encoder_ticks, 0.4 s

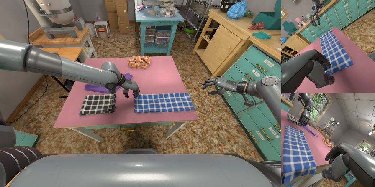R joints -16 62 20 104 113 -60 -58, 486 -424 225, 27 29 -92, 63 67 39, 29, tips 17 24 124, 26 70 125, 6 70 125, -15 70 121. L joints 101 64 -116 125 93 -23 -4, 464 60 196, -3 9 -100, -22 97 10, 28, tips 17 -24 124, 26 -69 125, 6 -69 124, -15 -69 121. Torso joints 635. Base. Head 0 54. Camera 123 0 696, 58 0 -81, 0 -100 0
1866,2756,2277,3227,3336,1361,1390,29,17,24,124,26,70,125,6,70,125,-15,70,121,3196,2774,726,3475,3107,1791,2002,28,17,-24,124,26,-69,125,6,-69,124,-15,-69,121,635,0,0,2048,2047,2667

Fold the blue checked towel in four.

1868,2906,2230,3323,3214,1479,1671,29,17,24,124,25,70,125,6,70,125,-15,70,121,3159,2712,740,3441,3148,1801,1896,28,17,-25,124,26,-69,125,6,-68,124,-14,-70,121,635,0,0,2048,2047,2665
